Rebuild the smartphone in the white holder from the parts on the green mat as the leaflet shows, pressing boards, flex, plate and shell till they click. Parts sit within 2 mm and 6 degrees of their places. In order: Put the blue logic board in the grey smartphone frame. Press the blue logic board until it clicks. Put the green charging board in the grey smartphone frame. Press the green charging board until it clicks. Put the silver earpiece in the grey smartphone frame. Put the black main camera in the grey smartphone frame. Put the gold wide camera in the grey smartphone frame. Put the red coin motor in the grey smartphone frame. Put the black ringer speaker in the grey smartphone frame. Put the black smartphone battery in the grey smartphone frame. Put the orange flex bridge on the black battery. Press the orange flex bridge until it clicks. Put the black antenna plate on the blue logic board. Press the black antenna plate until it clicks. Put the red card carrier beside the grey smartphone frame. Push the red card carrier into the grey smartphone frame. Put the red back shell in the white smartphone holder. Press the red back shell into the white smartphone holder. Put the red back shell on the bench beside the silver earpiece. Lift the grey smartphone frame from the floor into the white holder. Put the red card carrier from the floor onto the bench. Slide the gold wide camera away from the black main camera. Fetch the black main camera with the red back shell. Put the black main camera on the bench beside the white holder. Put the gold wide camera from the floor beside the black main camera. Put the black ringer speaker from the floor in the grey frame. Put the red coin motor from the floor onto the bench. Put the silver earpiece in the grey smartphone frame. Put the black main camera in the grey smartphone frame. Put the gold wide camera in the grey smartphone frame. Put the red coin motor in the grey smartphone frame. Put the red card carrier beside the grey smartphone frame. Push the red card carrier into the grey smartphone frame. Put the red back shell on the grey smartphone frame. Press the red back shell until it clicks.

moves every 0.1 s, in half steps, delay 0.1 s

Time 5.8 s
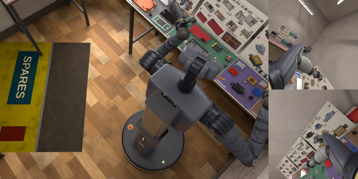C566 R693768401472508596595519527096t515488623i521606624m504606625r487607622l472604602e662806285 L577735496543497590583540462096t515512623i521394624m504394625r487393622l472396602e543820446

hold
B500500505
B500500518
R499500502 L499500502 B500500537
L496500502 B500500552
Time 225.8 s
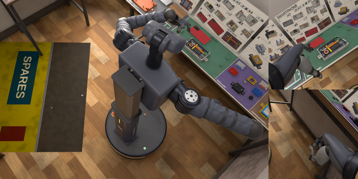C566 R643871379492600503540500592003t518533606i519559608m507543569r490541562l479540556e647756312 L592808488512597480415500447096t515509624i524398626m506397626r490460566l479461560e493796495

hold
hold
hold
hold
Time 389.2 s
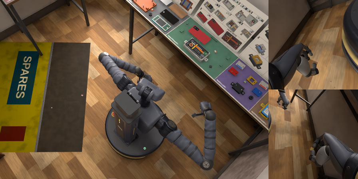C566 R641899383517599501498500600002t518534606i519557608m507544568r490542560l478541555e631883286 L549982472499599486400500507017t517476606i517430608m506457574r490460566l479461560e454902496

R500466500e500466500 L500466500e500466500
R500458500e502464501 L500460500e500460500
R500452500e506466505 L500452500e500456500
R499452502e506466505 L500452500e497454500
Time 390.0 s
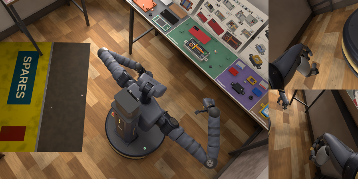C566 R641881383517599501498500600002t518534606i519557608m507544568r490542560l478541555e632868287 L549964472499599486400500507017t517476606i517430608m506457574r490460566l479461560e454885496

R500458500e500456500 L500456500e500456500
R500458500e498456499 L500456500e500456500
R500456500e500456500 L500456500e500456500
R500454500e502456501 L500454500e500456500
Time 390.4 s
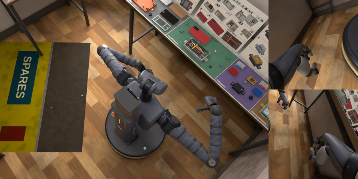C566 R641872383517599501498500600002t518534606i519557608m507544568r490542560l478541555e632859287 L549954472499599486400500507017t517476606i517430608m506457574r490460566l479461560e454876496

R500456500e500456500 L500458500e500458500
R500460500e498456499 L500460500e500460500
R500462500e498458499 L500462500e500460500
R500458500e502460501 L500458500e500458500
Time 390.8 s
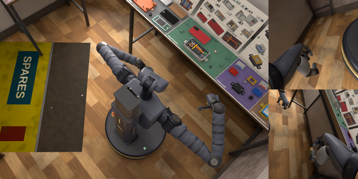C566 R641863383517599500498500600002t518534606i519557608m507544568r490542560l478541555e632849287 L549945472499599486400500507017t517476606i517430608m506457574r490460566l479461560e454866496

R499458502e500458500 L500458500e500458500
R500456500e500458500 L500456500e500456500
R498454499e500456500 L500456500e500456500
R500454500e500456500 L500454500e500456500
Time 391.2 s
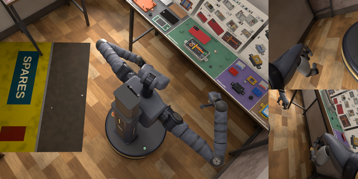C566 R641853383517599501498500600002t518534606i519557608m507544568r490542560l478541555e632840287 L549936472499599486400500507017t517476606i517430608m506457574r490460566l479461560e454857496

R500458500e498456499 L500458500e500458500
R500460500e498458499 L500458500e500458500
R500458500e500458500 L500458500e500458500
R500458500e498456499 L500458500e500458500
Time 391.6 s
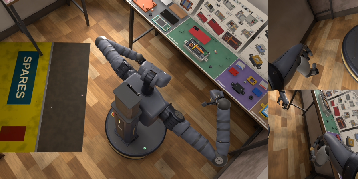C566 R641844383517599501498500600002t518534606i519557608m507544568r490542560l478541555e632831287 L549926472499599486400500507017t517476606i517430608m506457574r490460566l479461560e454848496

R500458500e500458500 L500458500e500458500
R500458500e500458500 L500460500e500460500
R500460500e500458500 L500460500e500460500
R500460500e498458499 L500462500e500460500
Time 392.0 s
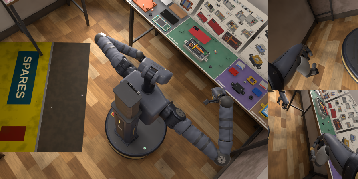C566 R641835383517599501498500600002t518534606i519557608m507544568r490542560l478541555e632822287 L549918472499599486400500507017t517476606i517430608m506457574r490460566l479461560e453839496

R500458500e498458499 L500458500e500458500
R500458500e500458500 L500456500e500456500
R500460500e497454497 L500460500e500458500
R500466500e492448491 L498468499e503462500
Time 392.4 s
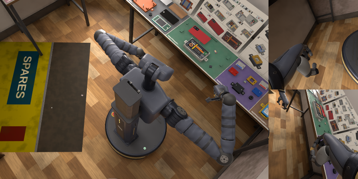C566 R641826383517599501498500600002t518534606i519557608m507544568r490542560l478541555e632813287 L549909472499599486400500507017t517476606i517430608m506457574r490460566l479461560e454830496

R500474500e492456491 L500474500e503470500
R500482500e495474496 L500482500e500480500
R500490500e500490500 L500490500
Re500498500
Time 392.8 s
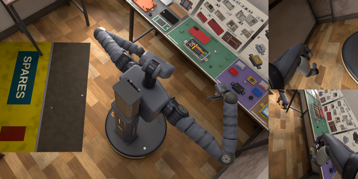C566 R641821383517599500498500600002t518534606i519557608m507544568r490542560l478541555e630804286 L549904472499599486400500507017t517476606i517430608m506457574r490460566l479461560e454823496

hold
hold
R503500521502496494500
R507500546503490487500
R513500570503484481500
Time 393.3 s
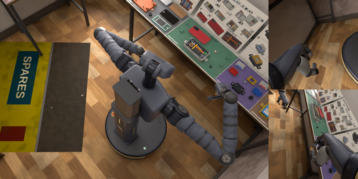C566 R641821385519598501496499600002t518534606i519557608m507544568r490542560l478541555e632806288 L549904472499599486400500507017t517476606i517430608m506457574r490460566l479461560e454823496

R514500584503482476500
R513500588505480473500
R513500588505480473500
R514500587507480474500
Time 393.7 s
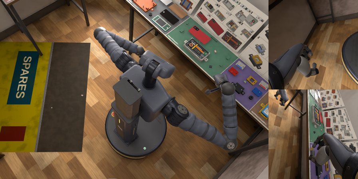C566 R645821402534594507483498599002t518534606i519557608m507544568r490542560l478541555e645819310 L549904472499599486400500507017t517476606i517430608m506457574r490460566l479461560e454823496

R514502584505480473500
R510504576509480465500t501502499i500496498
R508506563517480456500m500500499r500500499l501500499
R504512541522482450500
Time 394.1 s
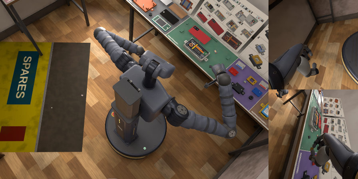C566 R648821420551584518469499595002t518534606i519557608m507544568r490542560l478541555e649824326 L549904472499599486400500507017t517476606i517430608m506457574r490460566l479461560e454823496

R500514518526484446500
R499516504528484444500r500500499
R497516497530486444500
R497516497530486444500
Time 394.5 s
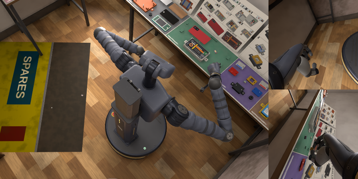C566 R650823427575555538456497590002t519533607i518557608m507544567r490542559l479541554e646830320 L549904472499599486400500507017t517476606i517430608m506457574r490460566l479461560e454823496

R497516497529486446500
R500520497527488449500
R500524497524490455500
R500530497516492466500
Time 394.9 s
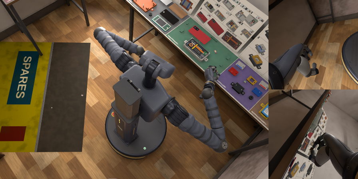C566 R649825427584513553447498585002t519533607i518557608m507544567r490542559l479541554e637837306 L549904472499599486400500507017t517476606i517430608m506457574r490460566l479461560e454823496

R501532498509496481500
R500526500t499502499
R500518500i500497498
R500514500m500500501r500500501
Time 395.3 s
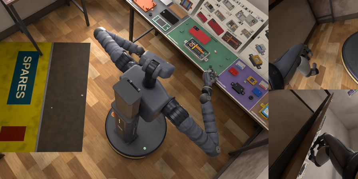C566 R649831427582495557443500582002t519533607i518557608m507544567r490542559l479541554e629845302 L549904472499599486400500507017t517476606i517430608m506457574r490460566l479461560e454823496

R502512501l500500501
hold
R501502498
hold
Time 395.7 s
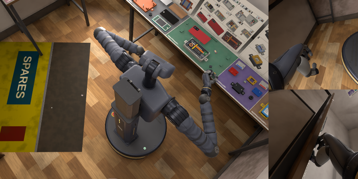C566 R649833427582495556443500583002t518533607i518557608m507544568r490542560l478541555e628847302 L549904472499599486400500507017t517476606i517430608m506457574r490460566l479461560e454823496

hold
R500502500
hold
R500502500
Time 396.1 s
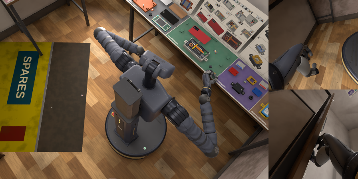C566 R649833427582495556444500583002t518533607i518557608m507544568r490542560l478541555e628847302 L549904472499599486400500507017t517476606i517430608m506457574r490460566l479461560e454823496

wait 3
Rt500501499i500499499
Rt499500500i500499500
Rt500498500i500502500
Rt500496501i499503500
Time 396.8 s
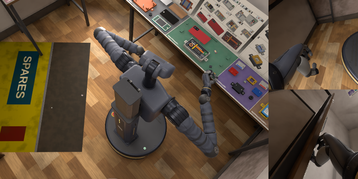C566 R649834427582495556444500583002t517533607i518557608m507544568r490542560l478541555e628847302 L549904472499599486400500507017t517476606i517430608m506457574r490460566l479461560e454823496

Rt500494500i499507500m500500501r500500501l500500501
Rt500495500i499508500m500500502r500500502l500500502
Rt500498499
Rm500499505r500500502l500500502
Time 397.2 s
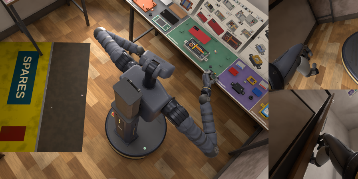C566 R649834427582495556444500583012t517527607i517565608m507544569r490542562l478540556e628847302 L549904472499599486400500507017t517476606i517430608m506457574r490460566l479461560e454823496

Rr500500502
Rr500500502
Rl501500501
Rm500500501r500499501
Rr500499501
R500490500r500499501l500499501
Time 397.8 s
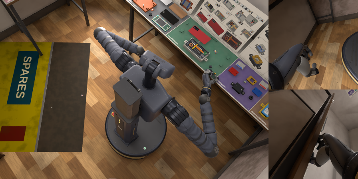C566 R649834427582495556444500583012t518527606i517567608m507543574r490541564l478540558e628847302 L549904472499599486400500507017t517476606i517430608m506457574r490460566l479461560e454823496

R500472500r500499501
R497458500495502512500
R496456499488506529500
R497464497480510544500
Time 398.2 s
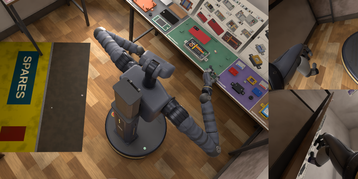C566 R649829427583498556444499583012t518527606i517567608m507543574r490540566l478539559e631843303 L549904472499599486400500507017t517476606i517430608m506457574r490460566l479461560e454823496

R497476497475512553500
R494482498472512556500
R494484498474510557500
R496482499474510557500
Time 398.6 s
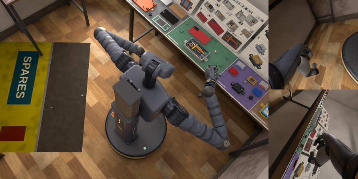C566 R649824426581537546453495588012t518527606i517567608m507543574r490540566l478539559e642832311 L549904472499599486400500507017t517476606i517430608m506457574r490460566l479461560e454823496

R498482499474512557500
R497484500474512557500
R498486499472512556500
R500486500474510554500
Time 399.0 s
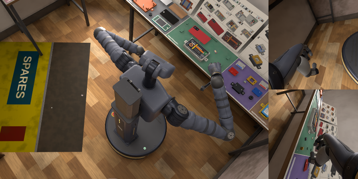C566 R647822425561574529462494593012t518527606i517567608m507543574r490540566l478539559e648826324 L549904472499599486400500507017t517476606i517430608m506457574r490460566l479461560e454823496

R500488500478510550500
R500490500481508539500
R501494498486506528500
R501496498491504516500
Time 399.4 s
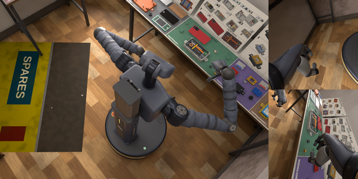C566 R646820424531594511470499595012t518527606i517567608m507543574r490540566l478539559e651822335 L549904472499599486400500507017t517476606i517430608m506457574r490460566l479461560e454823496

hold
hold
hold
R511516502500492503500
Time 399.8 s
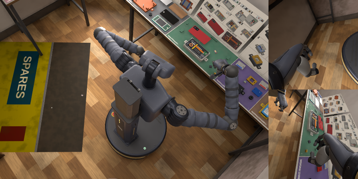C566 R646820424525597507472500596012t518527606i517567608m507543574r490540566l478539559e652821337 L549904472499599486400500507017t517476606i517430608m506457574r490460566l479461560e454823496

R526534504498482506500
R537544503498476509500
R537546503498474509500
R531546504498478506500
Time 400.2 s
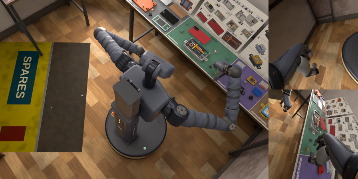C566 R650826424520598508462500592012t518527606i517567608m507543574r490540566l478539559e651824336 L549904472499599486400500507017t517476606i517430608m506457574r490460566l479461560e454823496

R524542503499482504500
R514536502
R506528500
R498516499
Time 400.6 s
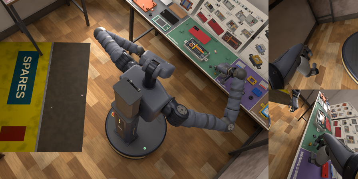C566 R655835425515598510450499587012t518527606i517567608m507543574r490540566l478539559e650828336 L549904472499599486400500507017t517476606i517430608m506457574r490460566l479461560e454823496

R497504497500500500500
R494500495
R492500493
R491500492
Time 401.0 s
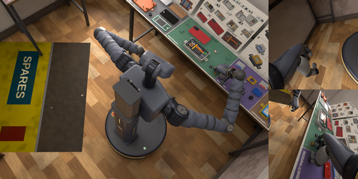C566 R655837425515598509450499587012t518527606i517567608m507543574r490540566l478539559e649829334 L549904472499599486400500507017t517476606i517430608m506457574r490460566l479461560e454823496

R491496492
R494482495
R498468499
R502462501
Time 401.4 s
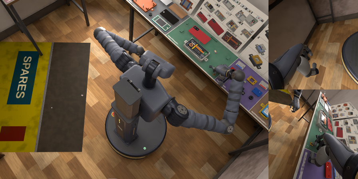C566 R653836423515598510450499587012t518527606i517567608m507543574r490540566l478539559e649829333 L549904472499599486400500507017t517476606i517430608m506457574r490460566l479461560e454823496

R502466501
R502478501
hold
hold
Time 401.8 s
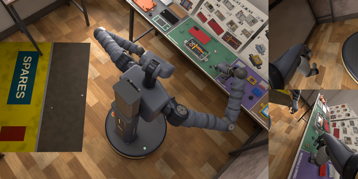C566 R654829423515598510450499587012t518527606i517567608m507543574r490540566l478539559e651825336 L549904472499599486400500507017t517476606i517430608m506457574r490460566l479461560e454823496

hold
R489482491
R479464479
R474452463500506500500
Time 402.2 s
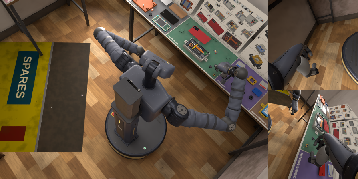C566 R652826422515598510450499587012t518527606i517567608m507543574r490540566l478539559e651825336 L549904472499599486400500507017t517476606i517430608m506457574r490460566l479461560e454823496

R471452451500512500500
R473460434499522502500
R476470418499530502500
R480478411499534502500
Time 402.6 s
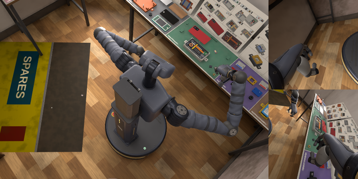C566 R646817410516598507461500592012t518527606i517567608m507543574r490540566l478539559e651821328 L549904472499599486400500507017t517476606i517430608m506457574r490460566l479461560e454823496

R480480411499536502500
R482480415499536502500
R484482422497534500500
R488486438497526500500
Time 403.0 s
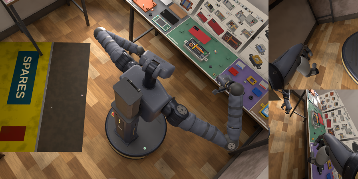C566 R642813391517598503486500599012t518527606i517567608m507543574r490540566l478539559e644815307 L549904472499599486400500507017t517476606i517430608m506457574r490460566l479461560e454823496

R492490458499518502500
R496496480
R498498493500502500500
R500500500
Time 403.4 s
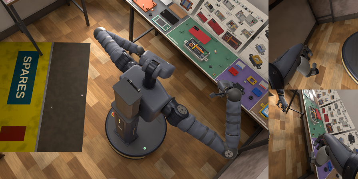C566 R641811383517599500498500600012t518527606i517567608m507543574r490540566l478539559e638810296 L549904472499599486400500507017t517476606i517430608m506457574r490460566l479461560e454823496

hold
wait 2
R500496500e498490499 L500496500
R500484500e498482499 L500484500e500486500
R500468500e500468500 L500468500e500470500
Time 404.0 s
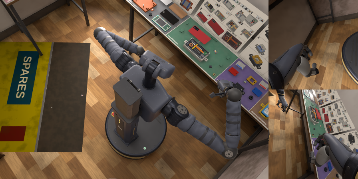C566 R641811383517599500498501600012t518527606i517567608m507543574r490540566l478539559e638809295 L549903472499599486400500507017t517476606i517430608m506457574r490460566l479461560e454823496

R500456500e503462505 L500454500e500458500
R500448500e506460508 L500448500e499452502
R500454500e506464508 L500454500e500458500
R500462500e502464501 L500462500e500462500
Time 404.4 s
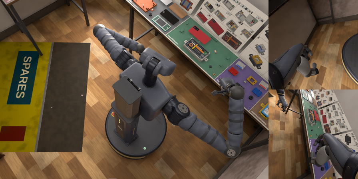C566 R641802383517598500498500600012t518527606i517567608m507543574r490540566l478539559e639801296 L549894472499599487400500507017t517476606i517430608m506457574r490460566l479461560e454815496

R500462500e500462500 L498464499r500500501e500462500
R500462500e500460500 L500462500e500462500
R500464500e498462499 L500464500e500464500
R500468500e497462495 L500468500e501466498
